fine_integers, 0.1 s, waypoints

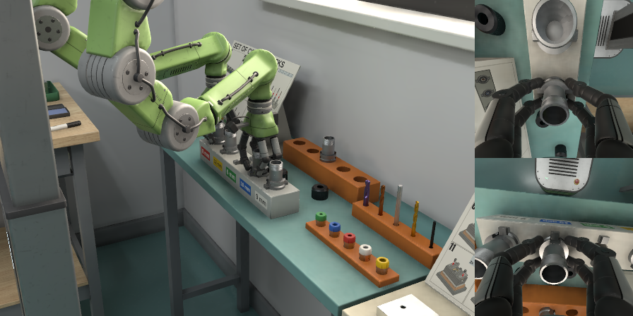R 425 -40 77, 0 0 -100, -12 99 0, 31, tips 20 -23 146, 18 24 146, -18 22 146, -18 -22 146. L 425 208 77, 1 0 -100, -100 2 -1, 32, tips 19 24 146, 18 -24 146, -18 -22 146, -18 22 146. Base. Camera -199 -1179 655, 41 83 -39, 89 -45 -1
42457,-4010,7740,-1941,31310,4,3129,1958,-2284,14578,1842,2445,14584,-1842,2233,14586,-1842,-2217,14588,42473,20811,7669,-21927,22465,-94,3235,1936,2434,14565,1842,-2401,14584,-1842,-2155,14607,-1842,2246,14618,0,0,0

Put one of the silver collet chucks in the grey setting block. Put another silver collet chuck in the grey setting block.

42328,-4074,7613,-1947,31327,-11,4337,1848,-2931,14630,1842,2995,14584,-1842,2965,14588,-1842,-3030,14642,42388,20801,7602,-21930,22459,-89,4293,1804,3064,14569,1842,-2845,14583,-1842,-2806,14607,-1842,2898,14621,6,15,1
